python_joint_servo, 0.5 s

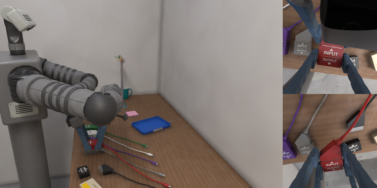R joints 91 63 -105 134 -114 97 53, 302 -240 105, -26 6 -96, -24 -97 0, 49. L joints 72 -22 -93 104 106 -129 155, 252 -228 106, 26 -6 -96, -23 -97 0, 54. Camera 67 -1129 663, 43 84 -33, 89 -45 2
right.servo_j([1.591, 1.100, -1.837, 2.331, -1.981, 1.701, 0.919])
right.gripper.move(0.049)
left.servo_j([1.259, -0.382, -1.630, 1.807, 1.851, -2.247, 2.707])
left.gripper.move(0.054)

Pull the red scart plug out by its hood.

right.servo_j([1.627, 1.075, -1.860, 2.234, -1.957, 1.700, 0.841])
right.gripper.move(0.035)
left.servo_j([1.262, -0.384, -1.631, 1.812, 1.861, -2.245, 2.714])
left.gripper.move(0.039)
